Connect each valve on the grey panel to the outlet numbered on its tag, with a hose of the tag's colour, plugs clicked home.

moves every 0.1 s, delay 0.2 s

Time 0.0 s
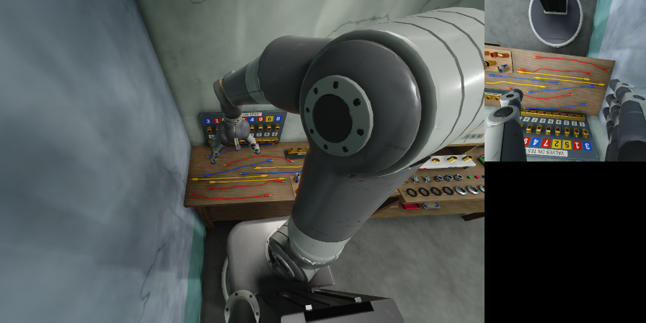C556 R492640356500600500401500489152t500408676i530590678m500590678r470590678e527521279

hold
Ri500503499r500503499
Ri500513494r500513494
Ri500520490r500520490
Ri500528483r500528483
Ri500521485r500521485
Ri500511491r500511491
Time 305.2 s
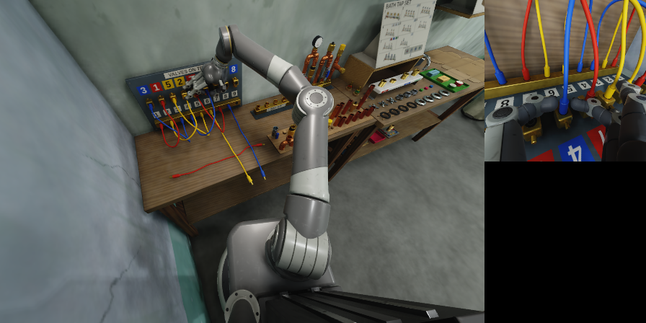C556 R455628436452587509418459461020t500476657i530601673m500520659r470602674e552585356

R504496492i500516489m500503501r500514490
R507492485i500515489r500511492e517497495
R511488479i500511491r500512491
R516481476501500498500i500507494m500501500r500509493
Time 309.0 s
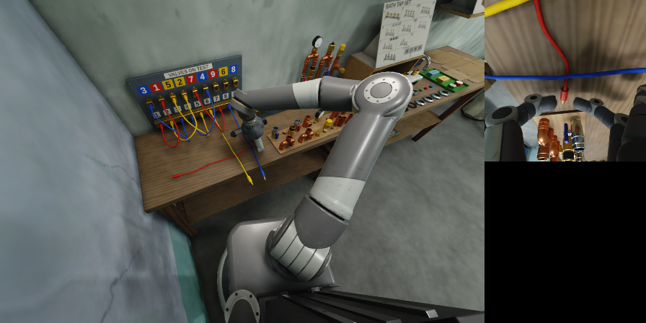C556 R520667390528595512476495597027t500474658i530625657m500524660r470624657e578563333

R500506499
Rt500499501
hold
Rt500498503
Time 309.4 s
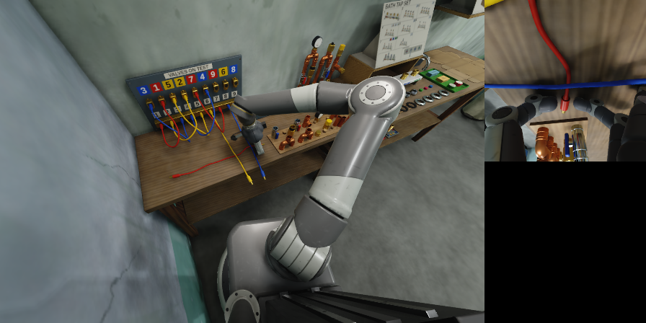C556 R520671390528595512476495597025t500475656i530625657m500524660r470624657e579567336

Rt500502502m500496500
Rt500503502
Rm500495501
Rt500503501m500496500
Rm500495500
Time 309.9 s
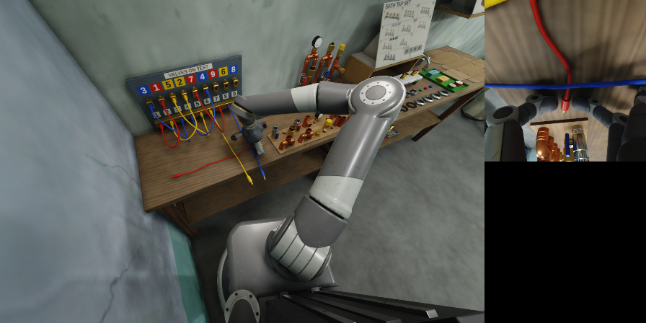C556 R520671390528595511476496597021t500477656i530625657m500521660r470624657e579567336

Rt500503501m500495500
Rt500498501m500495500
Rm500495500
Rm500495500
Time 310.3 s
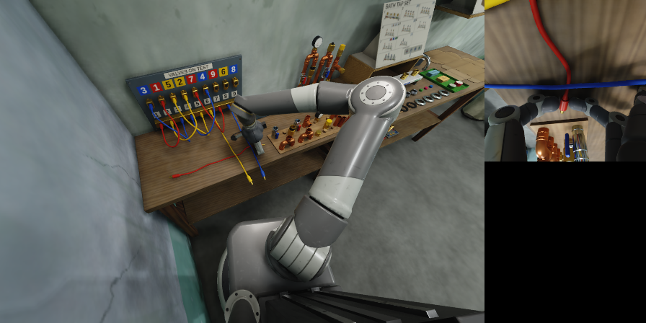C556 R520671390528595512476495597013t500479656i530625657m500515660r470624657e579567336

Rt500499501m500500501
R500503500t500504500i500498502m500494497r500497503
Rt500509497i500494505m500487492r500494505
Rt500512495i500492507m500482488r500493506
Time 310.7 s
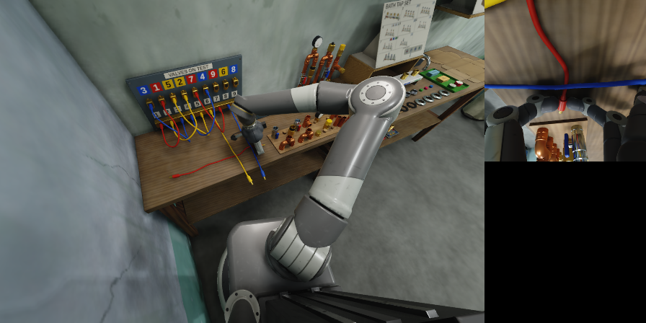C556 R520671390528595512476495597011t500478656i530625657m500512660r470624657e579567336

Ri500492507m500484490r500492506
Rt500513495m500483490r500492506
Ri500490508r500492506
Ri500490508r500492505
